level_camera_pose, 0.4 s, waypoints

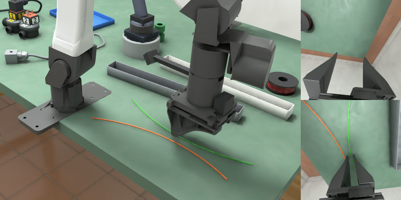R 75 427 553, 1 100 1, 65 -2 76, 15. L 495 305 881, 8 100 -1, 63 -4 78, 75. Camera 1264, 3 55 83, 100 -5 0
R519607388501600501565498576015 L624576470508600499563496578075

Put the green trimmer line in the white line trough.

R518608388499600501565500576003
